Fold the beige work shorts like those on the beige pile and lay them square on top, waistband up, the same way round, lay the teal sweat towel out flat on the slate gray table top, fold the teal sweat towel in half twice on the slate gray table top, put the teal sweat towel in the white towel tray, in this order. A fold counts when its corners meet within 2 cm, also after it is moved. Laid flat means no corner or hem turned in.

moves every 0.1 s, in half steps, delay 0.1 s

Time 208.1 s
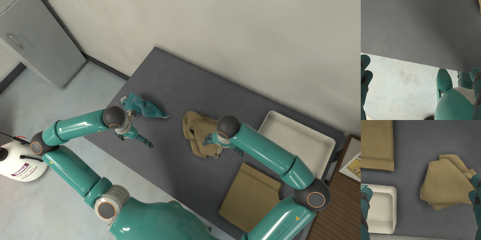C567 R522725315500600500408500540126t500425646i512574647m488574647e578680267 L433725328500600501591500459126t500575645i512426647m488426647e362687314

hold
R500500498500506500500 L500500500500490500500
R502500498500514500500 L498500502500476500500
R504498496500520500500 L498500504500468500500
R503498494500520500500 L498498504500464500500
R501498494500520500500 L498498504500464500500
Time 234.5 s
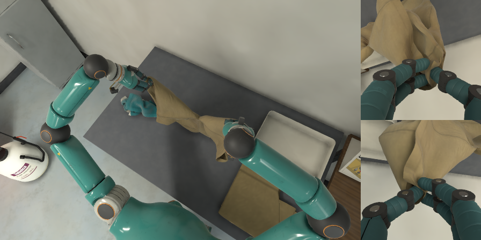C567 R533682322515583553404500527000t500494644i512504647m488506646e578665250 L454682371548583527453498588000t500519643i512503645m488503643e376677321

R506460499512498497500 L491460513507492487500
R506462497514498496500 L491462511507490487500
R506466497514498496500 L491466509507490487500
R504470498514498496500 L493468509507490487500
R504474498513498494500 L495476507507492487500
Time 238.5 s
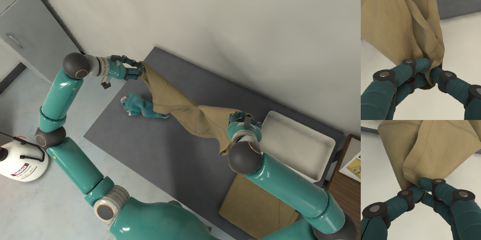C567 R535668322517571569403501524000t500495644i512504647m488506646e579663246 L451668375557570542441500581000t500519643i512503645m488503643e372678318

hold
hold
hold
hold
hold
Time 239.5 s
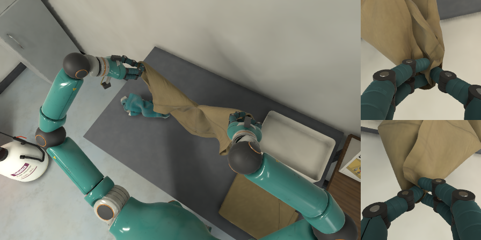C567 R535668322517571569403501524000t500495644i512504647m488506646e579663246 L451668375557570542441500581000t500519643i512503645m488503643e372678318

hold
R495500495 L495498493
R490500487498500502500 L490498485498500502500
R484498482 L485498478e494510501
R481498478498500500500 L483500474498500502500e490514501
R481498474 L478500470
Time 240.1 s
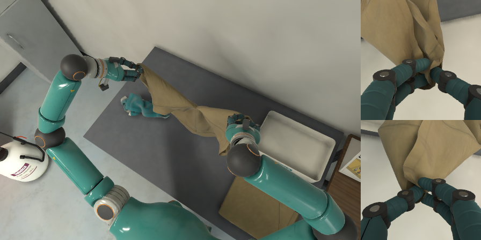C567 R533668319516571568403500524000t500495644i512504647m488506646e579662245 L449668372557571541441500581000t500519643i512503645m488503643e371679318

R479498472498500500500 L476498467498500502500
R476500471 L476500463m500516490
R474498469498502500500 L474498463498500502500
R474500467496500502500e489486491 L473498461
R474500467e489486489 L473498461498500502500
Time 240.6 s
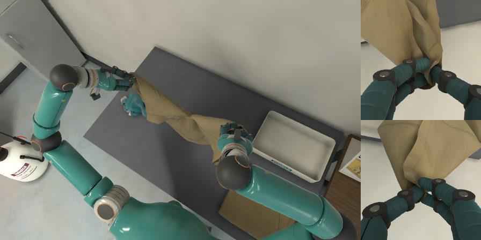C567 R527667312517572567403500524000t500495644i512504647m488506646e577660244 L443668363555573540441500581000t500519643i512504645m488503643e366681315

R474498467498500500500e489488493 L473498461
R474498469498500500500e487486495 L473498461498500502500
R474498471498500500500 L474498463
R476500471496500500500 L476498465498500502500
R479500474 L480500468
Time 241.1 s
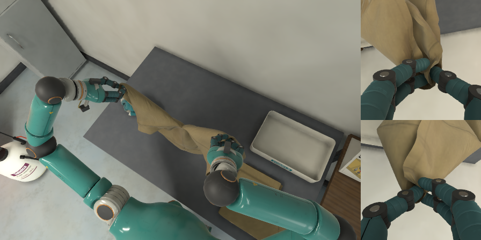C567 R520667303516574565403500524000t500495644i512504647m488506646e574656242 L435667352554574540441500580000t500519643i512504645m488503643e361683311

R481500476498500502500 L481498472498500502500
R484498480498500502500 L483498476498500502500
R488498483498500500500 L488500479498500502500
R491500489498500500500 L490500487498500502500e503504506
R493500493496500500500 L493498493498500502500
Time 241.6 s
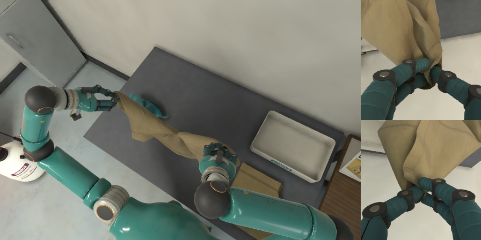C567 R515667297515576564403500524000t500495644i512504647m488506646e572654242 L431667345553576539441500581000t500519643i512504645m488503643e359685308

R498502498496500500500 L498502500496500502500
R502506504496500500500 L502504502496500504500
R505512507496500502500 L505512505496500504500
R505516509494500503500 L505518509498500504500
R505522511494500501500 L505524511498500504500
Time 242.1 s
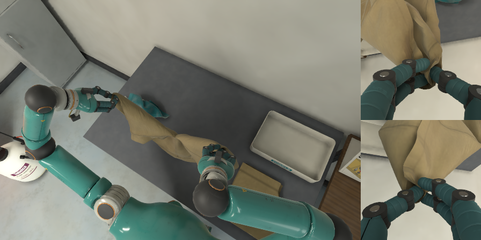C567 R514670297514578560403499524000t500495644i512504647m488506646e572655243 L430669345550579536441500581000t500519643i512504645m488503643e360685310

R506528513496500500500 L506526513496500504500
R508532517496500500500 L506532517496500504500
R508536519496500500500e511512505 L508536519496500504500
R509540521494500501500 L508538519
R509540521494500503500 L509540521498500502500
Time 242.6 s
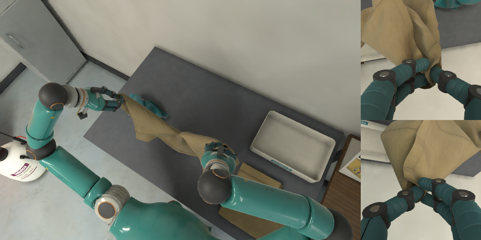C567 R516677301514581557403500524000t500495644i512504647m488506646e574657245 L432677349547582534441500581000t500519643i512504645m488503643e359687310

R511542523 L509544523496500504500
R511544523496500500500 L511544523496500504500
R511546523494500501500 L511544523498500504500
R511546525494500501500 L511546523498500504500
R511544525496500500500 L511546525496500504500
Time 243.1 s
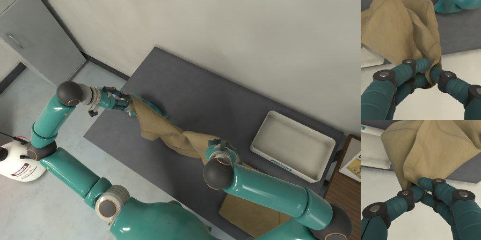C567 R519690307513584553403500524000t500495644i512504647m488506646e577663249 L435689355544584532441500581000t500519643i512504645m488503643e358689310

R511544525496500502500e511516507 L511544525496500504500
R511544523496500502500 L511544523
R511542523496500500500 L511542523498500502500
R511540523496500500500 L509540523496498502500
R511540523 L511540523498500502500
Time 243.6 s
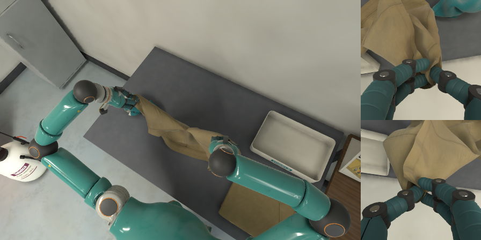C567 R522702314512586549403500524000t500495644i512504647m488506646e580668253 L438702362541586529441500581000t500519643i512504645m488503643e358691312

R511542523498500500500 L511542523500500502500
R511544525498500500500 L511544523498500502500
R513546525498500500500 L513546525498500502500
R513546525498500500500 L513546527
R513546527496500500500e505518511 L515546524500500502500
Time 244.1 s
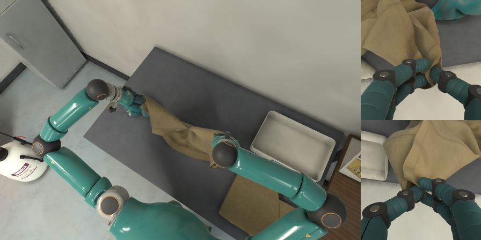C567 R525714321511588547403500524000t500495644i512504647m488506646e582674256 L441714368539588528441501581000t500519643i512503645m488503643e360692314

R513546529 L515546524498500502500
R515548526498500500500 L515548526498500502500e514500515
R515548526 L515550528
R515548528498500500500 L515546528500498502500
R513546529 L513546529498498502500
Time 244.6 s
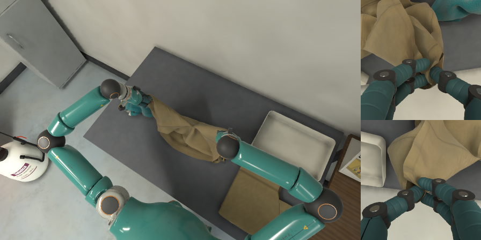C567 R529728329511589545403500524000t500495644i512504647m488506646e584682261 L446729377537589527441500581000t500519643i512503645m488503643e364693319

R513546529498500502500 L515546528498500502500
R515546528498500502500 L515546528
R515546528498500500500e500520514 L515544526500500502500
R513542529498500500500e499516512 L515542526498500502500
R511540527498500500500 L515540526498500502500
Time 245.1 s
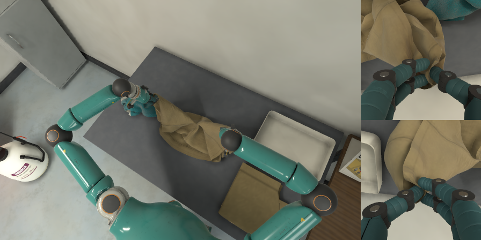C567 R533740336510590543403499524000t500495644i512504647m488506646e585688264 L449740384535590526441500581000t500519643i512503645m488503643e368695324

R513542527498500500500 L515540526
R513540529 L515538526
R513538529 L513538529
R514538531500500500500 L516536530
R514540533 L516536530
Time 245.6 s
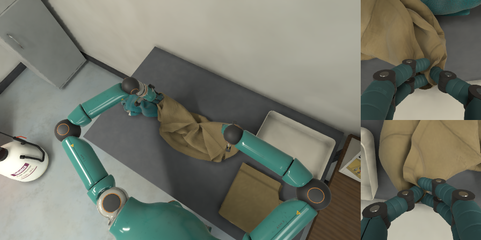C567 R536752345510591541403499524000t500495644i512504647m488506646e584695269 L454752392534591525441500581000t500519643i512503645m488503643e376699331

R514540533 L518538530
R516542532 L518538532
R514540533 L518536532
R514538533e492520515 L516536532
R514538533e491516513 L516534532
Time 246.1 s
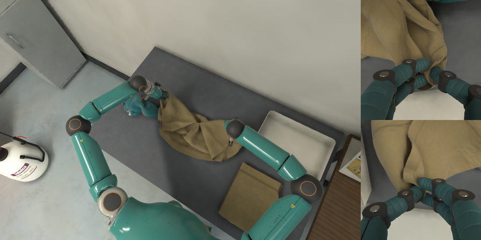C567 R540763354510591541403499524000t500495644i512504647m488506646e582702274 L459762401534591525441501581000t500519643i512503645m488503643e383705337

R514536533 L516534530
R514534531 L516532530
R513536529 L515532528
R513532527 L515528526
R511528525 L513524525
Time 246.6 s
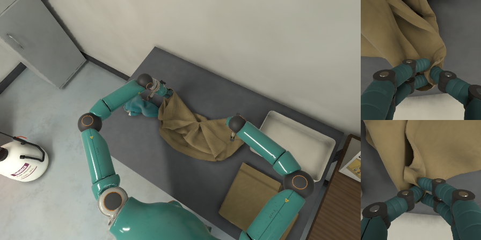C567 R544773363510591541403499524000t500495644i512504647m488506646e580708278 L463771409534591525441501581000t500519643i512503645m488503643e392710341

R511524523 L510522521
R508520519 L510520519
R506518515 L508516515
R505516511 L507512511
R503508508 L505506507
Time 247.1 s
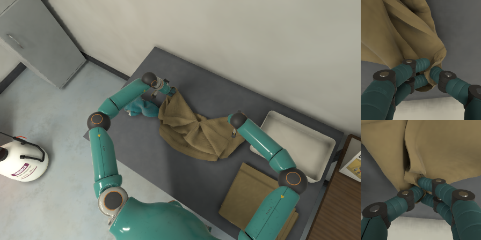C567 R546779368510591541403499524000t500495644i512504647m488506646e578712280 L466777414534591525441501581000t500519643i512503645m488503643e397713343

hold
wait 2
Rt500526483i500476487m500479488 Li500518488m500515491
Rt500512492i500491494m500492495 L500502500t500486495i500503496m500501498
Rt500485500i500516500m500516500 Lt500506501i500479502m500476504
Rt500471501i500530500m500528501 Lt500519502i500465502m500466503
